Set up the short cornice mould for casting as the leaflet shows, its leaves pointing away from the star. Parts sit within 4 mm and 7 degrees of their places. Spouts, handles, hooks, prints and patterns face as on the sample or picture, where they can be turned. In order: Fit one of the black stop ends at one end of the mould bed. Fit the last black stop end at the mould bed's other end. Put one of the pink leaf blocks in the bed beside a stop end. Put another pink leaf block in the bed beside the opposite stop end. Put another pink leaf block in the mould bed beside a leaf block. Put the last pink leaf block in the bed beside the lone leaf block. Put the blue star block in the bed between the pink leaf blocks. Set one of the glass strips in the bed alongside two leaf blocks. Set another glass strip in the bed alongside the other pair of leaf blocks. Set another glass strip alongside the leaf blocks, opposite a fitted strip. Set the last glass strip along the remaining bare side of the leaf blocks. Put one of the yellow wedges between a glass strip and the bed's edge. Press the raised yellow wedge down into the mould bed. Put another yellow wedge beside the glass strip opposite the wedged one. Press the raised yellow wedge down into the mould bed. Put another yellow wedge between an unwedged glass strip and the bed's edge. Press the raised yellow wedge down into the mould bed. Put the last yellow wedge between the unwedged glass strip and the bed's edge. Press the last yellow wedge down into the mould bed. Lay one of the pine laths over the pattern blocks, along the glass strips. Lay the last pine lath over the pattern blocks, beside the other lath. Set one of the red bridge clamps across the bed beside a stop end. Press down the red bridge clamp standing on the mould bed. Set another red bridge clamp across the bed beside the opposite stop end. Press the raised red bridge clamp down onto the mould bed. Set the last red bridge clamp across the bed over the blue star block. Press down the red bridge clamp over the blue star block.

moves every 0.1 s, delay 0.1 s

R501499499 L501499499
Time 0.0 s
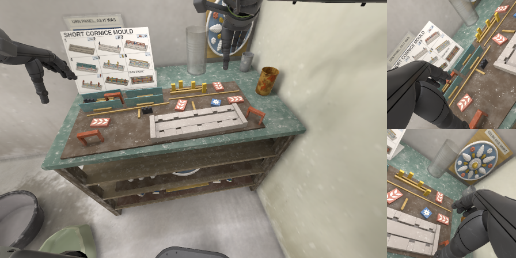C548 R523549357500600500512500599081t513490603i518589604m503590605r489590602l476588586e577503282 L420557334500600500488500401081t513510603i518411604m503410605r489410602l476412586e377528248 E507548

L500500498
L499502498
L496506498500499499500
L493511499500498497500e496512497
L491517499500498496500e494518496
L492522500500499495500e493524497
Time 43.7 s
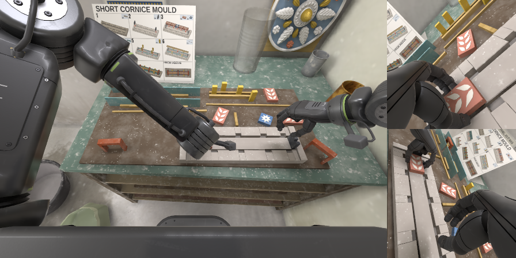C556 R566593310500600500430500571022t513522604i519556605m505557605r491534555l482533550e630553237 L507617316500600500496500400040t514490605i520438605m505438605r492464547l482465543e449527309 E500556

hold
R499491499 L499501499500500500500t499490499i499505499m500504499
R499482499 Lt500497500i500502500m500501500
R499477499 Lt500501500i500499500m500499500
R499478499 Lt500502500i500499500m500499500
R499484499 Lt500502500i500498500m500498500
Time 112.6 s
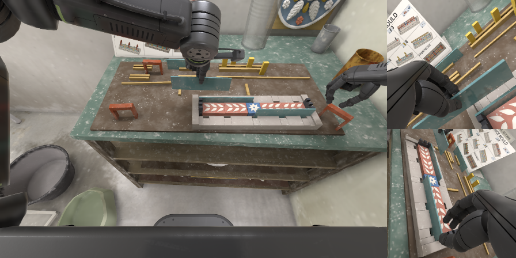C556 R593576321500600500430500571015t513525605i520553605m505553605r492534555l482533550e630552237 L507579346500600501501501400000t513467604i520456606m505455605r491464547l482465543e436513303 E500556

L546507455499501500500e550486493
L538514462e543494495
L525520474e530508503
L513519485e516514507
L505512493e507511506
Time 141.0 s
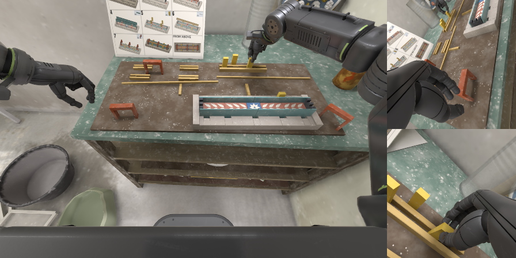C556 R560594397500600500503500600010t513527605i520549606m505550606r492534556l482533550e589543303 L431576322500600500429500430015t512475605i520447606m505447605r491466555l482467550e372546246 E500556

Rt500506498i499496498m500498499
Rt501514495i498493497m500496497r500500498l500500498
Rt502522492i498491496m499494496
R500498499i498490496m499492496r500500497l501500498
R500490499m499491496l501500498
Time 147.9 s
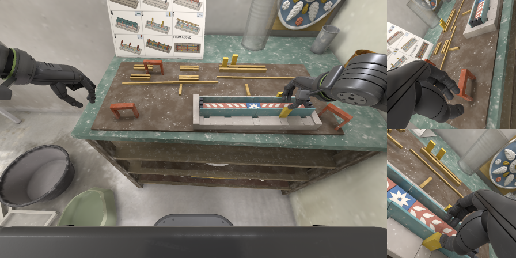C556 R573590333500600507503493600020t511524603i520557605m505557605r492534556l482532550e628546255 L431576322500600500429500430015t512475605i520447606m505447605r491466555l482467550e373546248 E500556

R501491502e500494499
R497483511t503493502
R491479521t501497501
R484484535500500500500t499502500
R479492548499500500500t499503499
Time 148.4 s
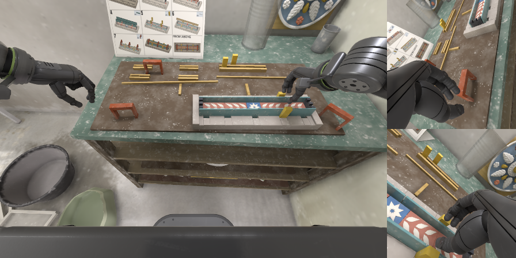C556 R571584337500600507503493600027t514518605i520557605m505557605r492534556l482532550e627542258 L431576322500600500429500430015t512475605i520447606m505447605r491466555l482467550e372546247 E500556

R476498555t499503499
R475500558499501500500e466483554
R475501557499501500500e463487551
R475501558e459490549
R475502558499500500500e457494545
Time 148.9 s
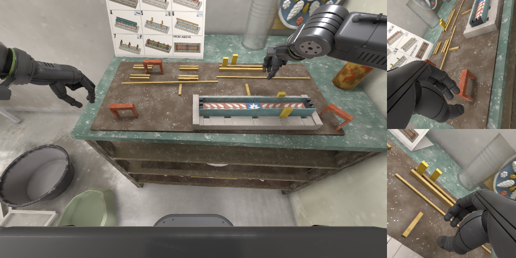C556 R561584362500600503504497600023t513521605i520557605m505557605r492534556l482532550e615534280 L431576322500600500429500430015t512475605i520447606m505447605r491466555l482467550e372546247 E500556

R475501558
R476501558499501500500
R476501557
R476503556500501500500
R478506552500500500500
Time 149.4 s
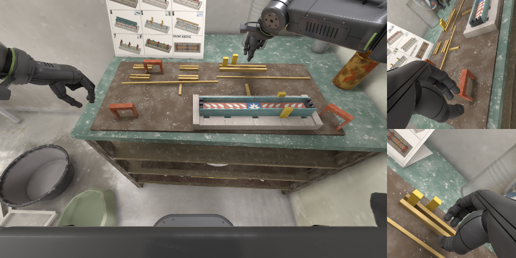C556 R551584385500600501505499600023t513521605i520557605m505557605r492534556l482532550e594534299 L431576322500600500429500430015t512475605i520447606m505447605r491466555l482467550e372546247 E500556

R482509541500500500500
R488512528
R494509515
hold
hold
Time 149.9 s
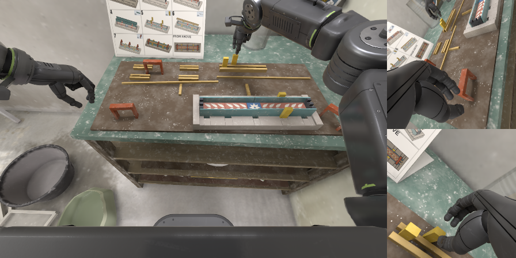C557 R544588402500600499505501600023t513521605i520557605m505557605r492534556l482532550e574541309 L431576321500600500429500430015t512475605i520447606m505447605r491466555l482467550e373546246 E500556

hold
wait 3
R502500499
hold
hold
R501499499
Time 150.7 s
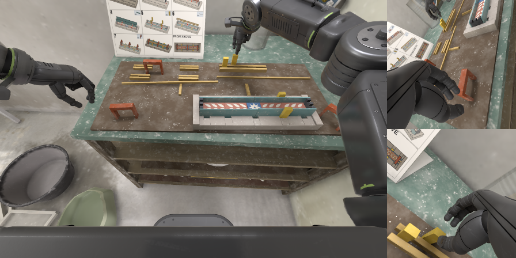C556 R544589403500600500505500600023t513521605i520557605m505557605r492534556l482532550e573541309 L431576321500600500429500430015t512475605i520447606m505447605r491466555l482467550e372546246 E500556

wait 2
R501505498
R501512497
R501516497
R501515498
R501510499
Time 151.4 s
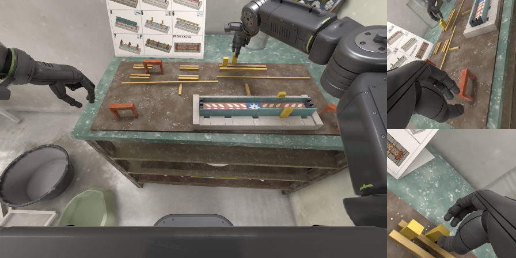C556 R544592402500600500505500600023t513521605i520557605m505557605r492534556l482532550e574543309 L431576322500600500429500430015t512475605i520447606m505447605r491466555l482467550e372546246 E500556

R501505499
Re497497500
hold
hold
hold
